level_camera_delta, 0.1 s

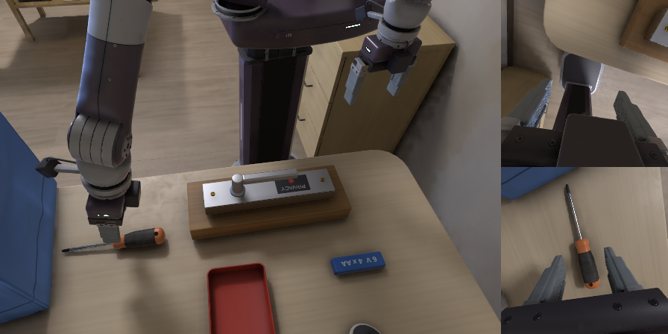R -238 532 284, -22 98 -2, -8 0 100, 56. L 268 429 541, 0 100 0, -95 0 -30, 94. Base. Camera 621, 2 79 62, 100 -2 0

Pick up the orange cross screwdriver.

R494507492500490503500 L500500500
